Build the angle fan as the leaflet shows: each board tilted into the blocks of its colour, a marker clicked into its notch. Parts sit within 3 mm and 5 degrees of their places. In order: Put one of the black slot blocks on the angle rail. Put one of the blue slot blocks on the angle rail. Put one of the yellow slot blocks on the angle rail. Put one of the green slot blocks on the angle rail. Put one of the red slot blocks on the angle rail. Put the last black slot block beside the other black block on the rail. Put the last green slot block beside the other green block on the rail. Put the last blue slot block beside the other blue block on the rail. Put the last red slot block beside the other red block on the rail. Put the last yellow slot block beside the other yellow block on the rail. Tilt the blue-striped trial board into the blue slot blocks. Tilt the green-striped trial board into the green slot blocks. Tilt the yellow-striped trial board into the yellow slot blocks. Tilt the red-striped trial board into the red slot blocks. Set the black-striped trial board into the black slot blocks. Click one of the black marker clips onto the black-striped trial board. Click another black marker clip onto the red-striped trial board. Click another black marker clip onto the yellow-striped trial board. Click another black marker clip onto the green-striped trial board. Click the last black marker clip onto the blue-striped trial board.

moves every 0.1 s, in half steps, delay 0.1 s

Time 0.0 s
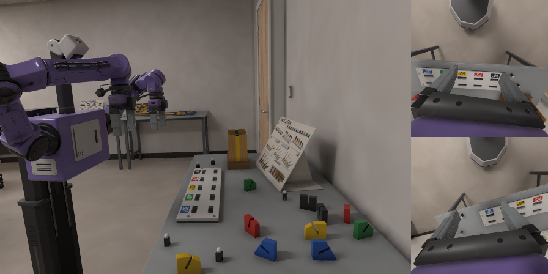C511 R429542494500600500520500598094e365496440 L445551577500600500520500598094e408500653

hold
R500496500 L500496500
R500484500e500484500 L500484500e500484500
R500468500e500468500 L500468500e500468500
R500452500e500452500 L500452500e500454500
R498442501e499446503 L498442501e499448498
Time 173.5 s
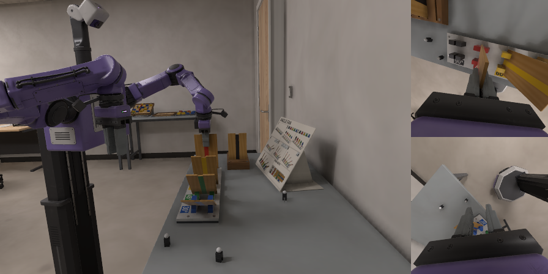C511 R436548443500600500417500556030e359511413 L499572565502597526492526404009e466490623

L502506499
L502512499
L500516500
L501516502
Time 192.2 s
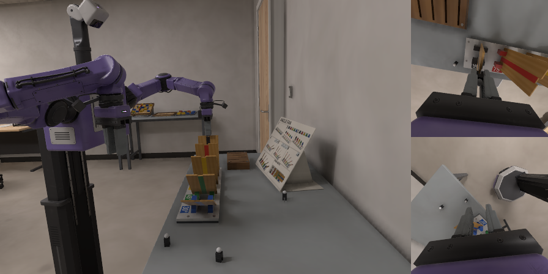C511 R436548443500600500417500556030e359511413 L502567601500600501491501400015e444499660

L500516500
L500516500
L500516500
L500518500
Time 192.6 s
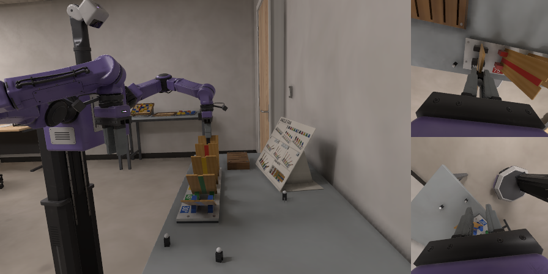C511 R436548443500600500417500556030e359511413 L502570601500600501491501400015e444500660

L500520500
L500524500
L501524502498500501500
hold
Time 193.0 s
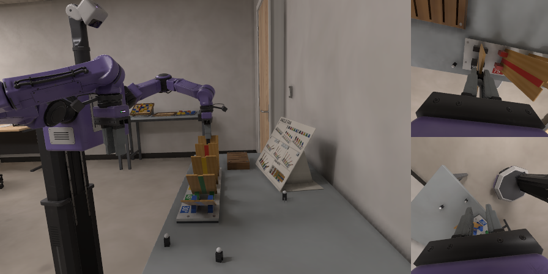C511 R435548443501600500417500556030e359511413 L502571601501600501491501400015e445500659

L501514504
L501504504
L502492503
L501482502
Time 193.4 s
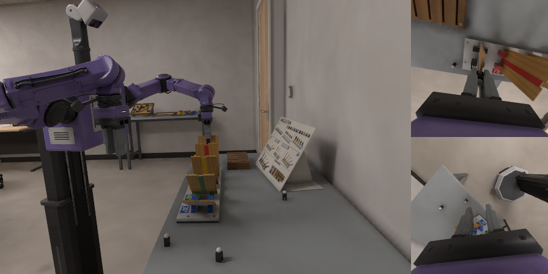C511 R435548443500600501417500556030e359511413 L502571601500600500491500400015e444500660

hold
L497486499
hold
hold
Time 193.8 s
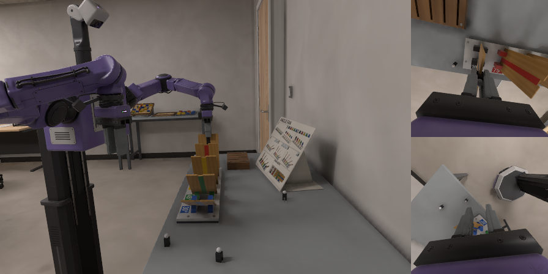C511 R436548443500600500417500556030e359511413 L502569601500600500492500400015e444500660

hold
L500506500
L500510500
L497514499
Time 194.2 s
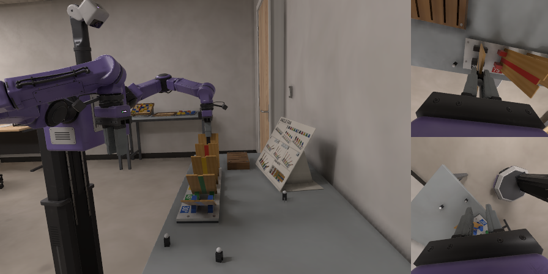C511 R436548443500600500417500556030e359511413 L502569601500600500491500400015e444499660

L500514500
L500512500
L500508500
hold
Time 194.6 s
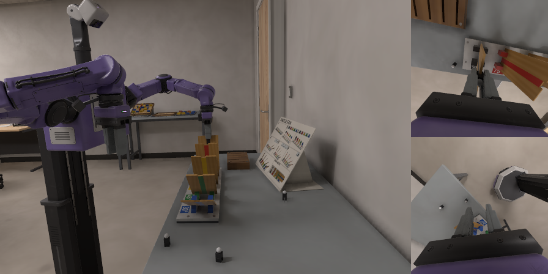C511 R436548443500600500417500556030e359511413 L502571601500600500491500400015e444500660

hold
hold
L501506502500500500523
hold
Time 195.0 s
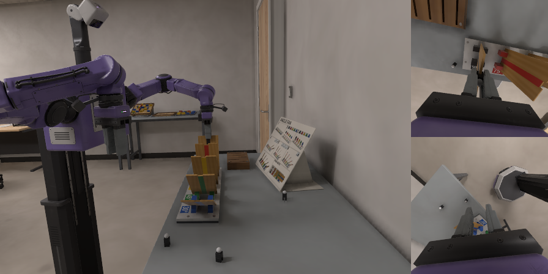C511 R436548443500600500417500556030e359511413 L502571601500600500491500400016e444500660

hold
hold
hold
L497498499
L499480498
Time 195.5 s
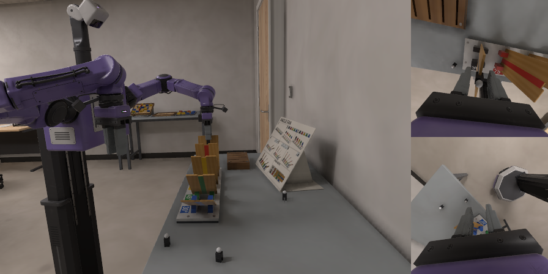C511 R436548443500600500417500556030e359511413 L502572601500600500491500400038e444500660

L500452500
L501434502
L500434507500498500500
L499450527501490502507
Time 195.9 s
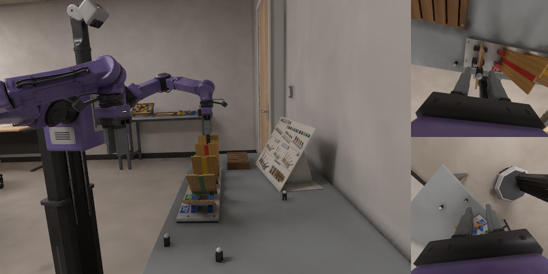C511 R436548443500600500417500556030e359511413 L502564601501600500491500400038e443499660

L501466558501474502500
L498492582501458502510
L490524592500446500500
L478560588500438500500
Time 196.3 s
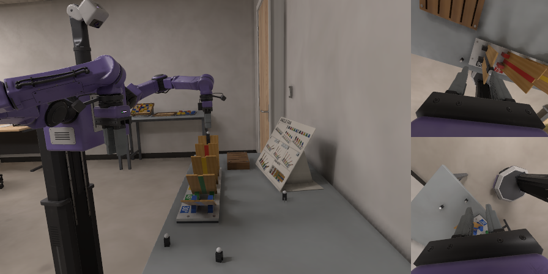C511 R436548443500600501417500556030e359511413 L502559611500600500509500400050e438500664

L463594581500428500500
L451616570501422502500
L442628557501418502500
L440634543501422502500
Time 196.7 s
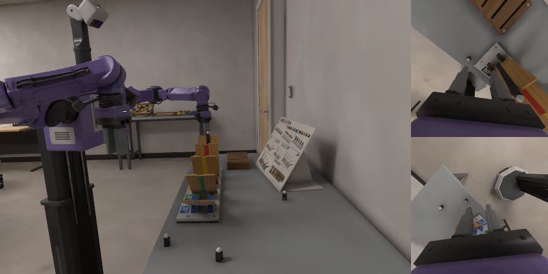C511 R436548443500600500417500556030e359511413 L496575626500600499550500414050e427515672

L445636533502426499500
L459628521502442499500
L476610511500464500500
L491576504
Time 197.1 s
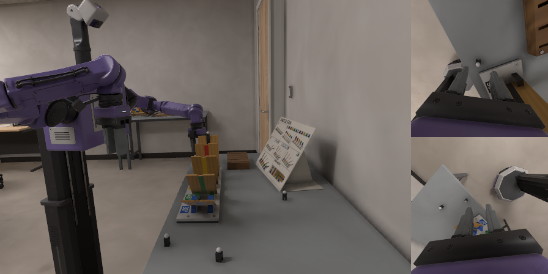C511 R436548443500600500417500556030e359511413 L487599631500600500581500442050e416529674

L498540501500496500500
hold
hold
hold
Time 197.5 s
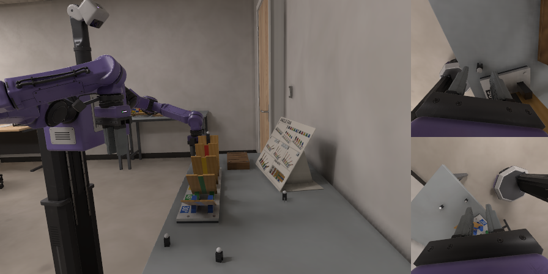C511 R436548443500600500417500556030e359511413 L486606631500600500584500445050e417530674

hold
L502524499500502500489
L501548497500502500486
L501560497500502500500e544456494
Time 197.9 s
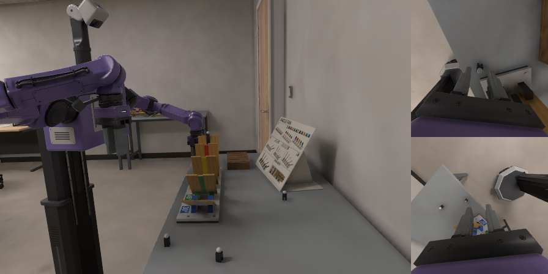C511 R436548443500600500417500556030e359511413 L486608631500600500583500445036e417530674

L500556500e566418486
L499540503e565416482
L501526502500500500488e549442486
L502514499e523478491
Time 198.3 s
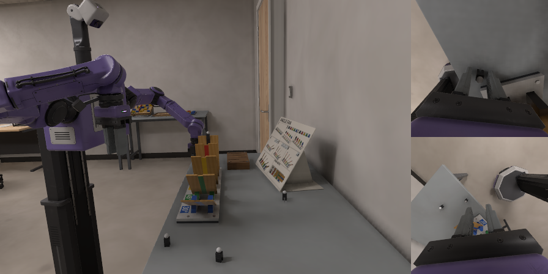C511 R436548443500600500417500556030e359510413 L486617631500600500583500444024e427518672

L502506499500500500476e508496497
hold
L500500500
hold
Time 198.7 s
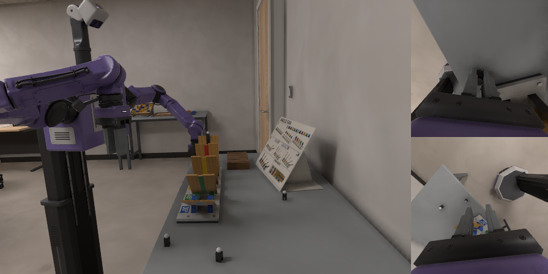C511 R436548443500600500417500556030e359511413 L486618631500600500583500444015e430515670

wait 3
L500498500
L498492501
L500470500e442570518
L499444498500502500500e421598520
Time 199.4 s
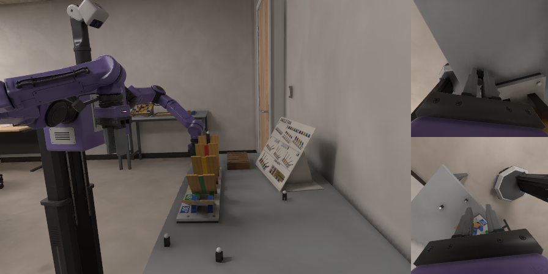C511 R436548443500600500417500556030e359511413 L486618631500600500583501444015e429516671

L490412490504516499500
L480388485510534500500
L469376465516552501500
L462376444519562504500
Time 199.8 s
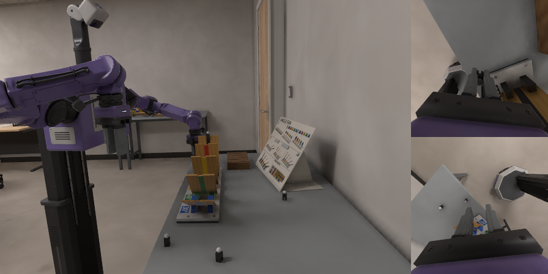C511 R436548443500600500417500556030e359511413 L484602629501600503575501434015e417529674

L461382422521564505500
L467388406519562506500
L478396394516558509500
L491404385516554509500
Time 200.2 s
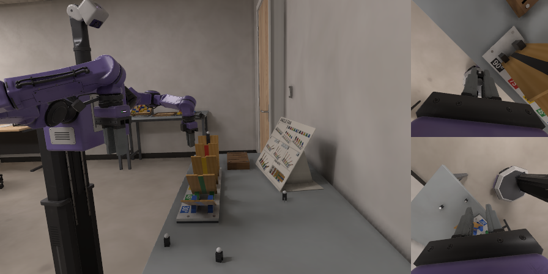C511 R436548443500600500417500556030e359511413 L478581615502599514545512412015e422522673

L507414379514548510500
L522422373511546509500
L539436369510542510500
L551450366508540509500
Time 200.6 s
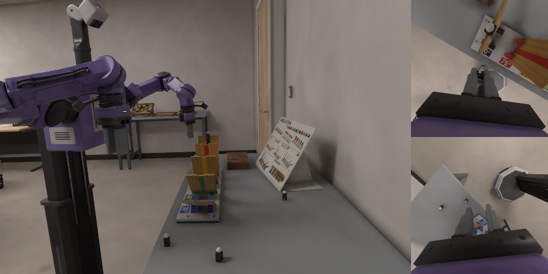C511 R436548443500600500417500556030e359511413 L480566595502597523517522404015e443497660

L563470365508534509500
L571486367506530505500
L568502380503522505500
L560514401501514502500
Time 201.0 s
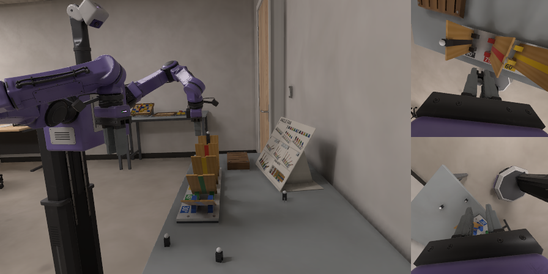C511 R436548443500600500417500556030e359511413 L492561572502596528496528404015e459485634

L540526438
L524536471
L510530493
hold
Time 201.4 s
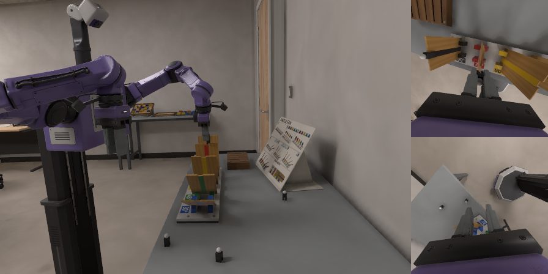C511 R436548443500600500417500556030e359511413 L499565561502596529492529405015e465487619

hold
hold
hold
hold
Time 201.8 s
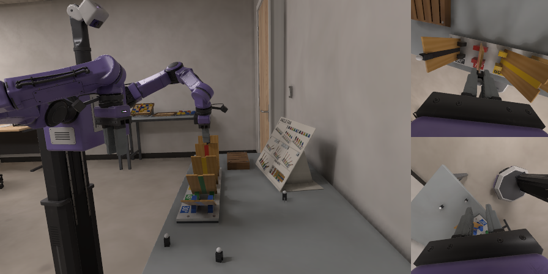C511 R436548443500600500417500556030e359511413 L499566561503596528492528404015e466488619

L499508503
L502516506499500503500
L500520507
L502518506
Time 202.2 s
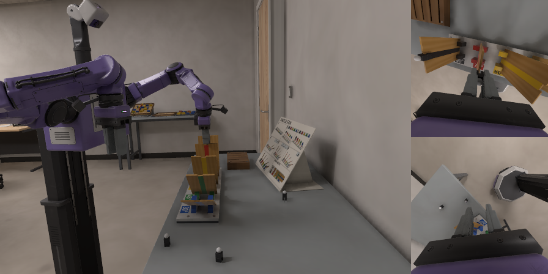C511 R436548443500600500417500556030e359511413 L499568562502596528492528404015e466489619

L501516504
L501514504
L499514506
L499516506
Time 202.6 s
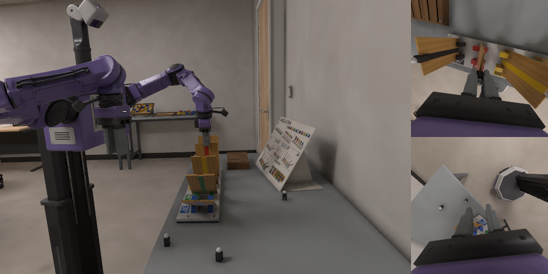C511 R436548443500600500417500556030e359511413 L499571563502596528492528404015e467490620

L501518504
L501518504
L500520507
L501524509
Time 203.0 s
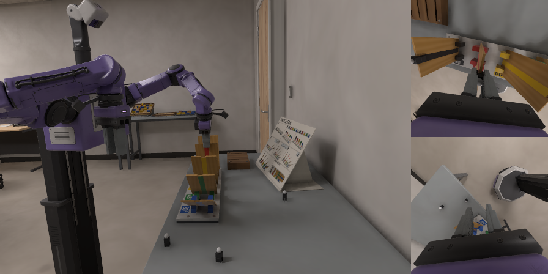C511 R435548443500600500417500556030e359511413 L499573563502596528492528404015e467491620

L501524509
hold
L502514506
L501504502
L502494499
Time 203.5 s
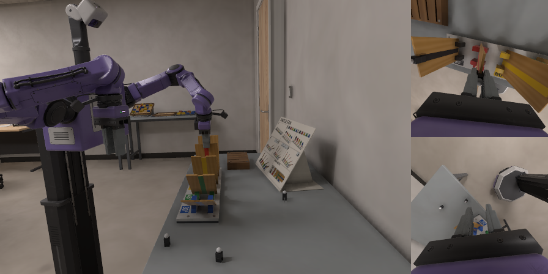C511 R435548443500600501417500556030e359511413 L499573563502596528492528404015e467491620

L499484496
L499482496500500500500
hold
hold
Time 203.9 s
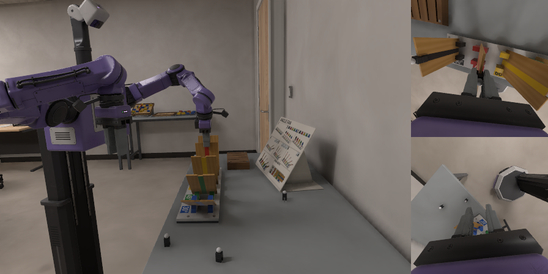C511 R436548443500600500417500556030e359511413 L499571563502596528492528404015e466490620

hold
hold
hold
hold
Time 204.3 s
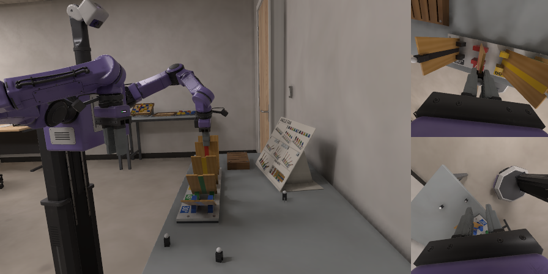C511 R436548443500600500417500556030e359511413 L499571563502596528492528404015e466490620

hold
L498504504
L497510507
L498514508
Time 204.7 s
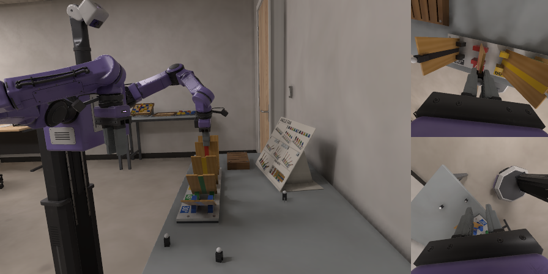C511 R436548443500600500417500556030e359511413 L499571563502596528492528404015e466490620

L498514508
L499510506
L501508504502500499500
hold
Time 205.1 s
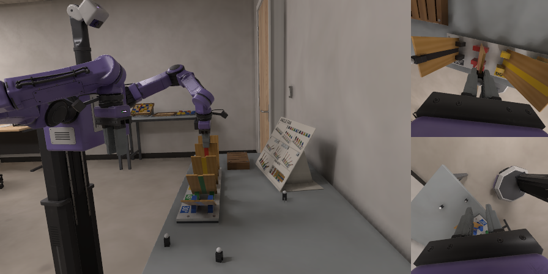C511 R436548443500600500417500556030e359511413 L499573564502596528492528404015e467491621

hold
hold
L501508504500500500523
hold
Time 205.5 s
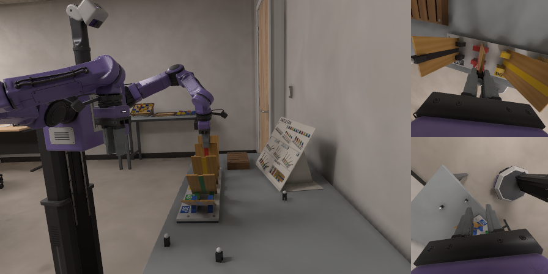C511 R436548443500600501417500556030e359511413 L499573563502596528492528404015e467491621

hold
L503500501
hold
L499496498
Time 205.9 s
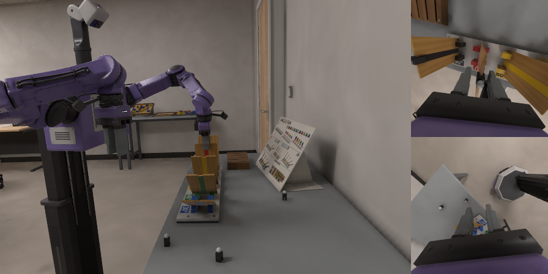C511 R436548443500600500417500556030e359511413 L499574564502596528492528404038e467492621

L499490498
L499466491
L500438483
L499418477
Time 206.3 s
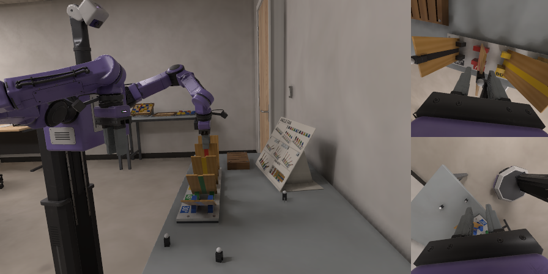C511 R436548443500600500417500556030e359511413 L499572564502596528492528404038e466491621

L496412481
L498416489
L498426501
L502452506
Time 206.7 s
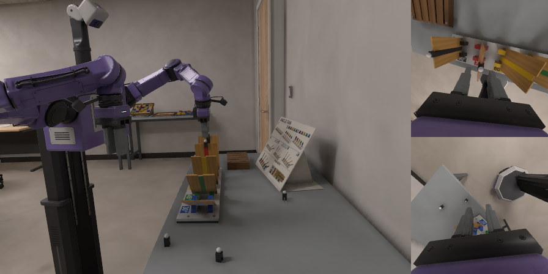C511 R436548443500600500417500556030e359511413 L498557560503596528492528404038e464484619

hold
L499494503
hold
hold
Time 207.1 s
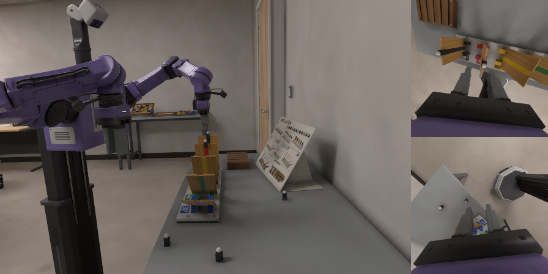C511 R436548443500600500417500556030e359511413 L499551561502596528492528404038e462481620

B501500499
B508500491
B521500475
R503502498 L505502497 B535499456
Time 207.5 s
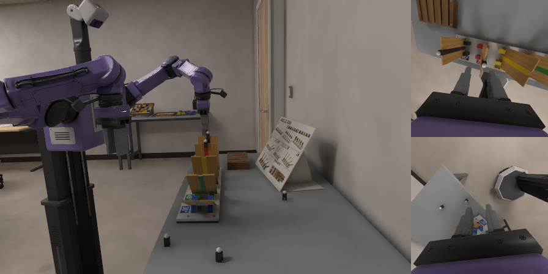C511 R436547443500600500418500557030e359511413 L499550560503596528491528404038e463481619

L510506490 B547497440
R508506490 B555496432
B558496432
B555497436
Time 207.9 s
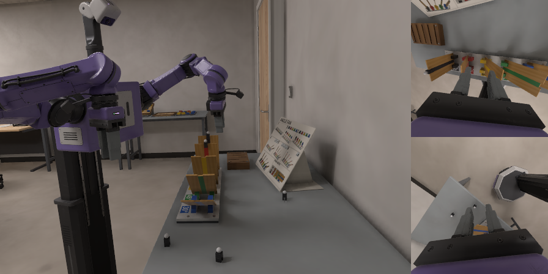C511 R436548428500600500427500569030e356511410 L517551534507596527476528407038e490481597

B547497443
B536498456
B522499474
R496498505 L496496505
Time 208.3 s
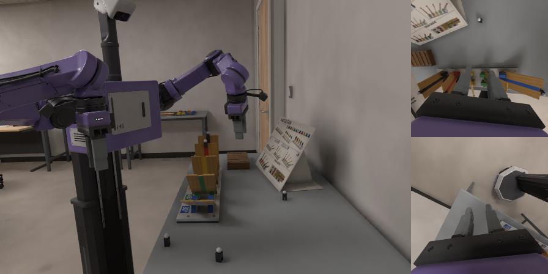C511 R434548410500600501440500580030e351511407 L532551502511596526461528412038e515481570

R498496508 L497496509
hold
hold
hold
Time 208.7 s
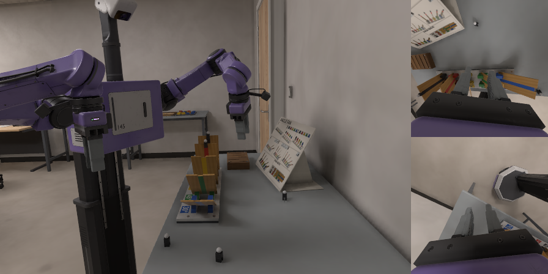C511 R433548410501600500441500581030e351511407 L532550500512596526460528413038e518481567

hold
hold
hold
hold
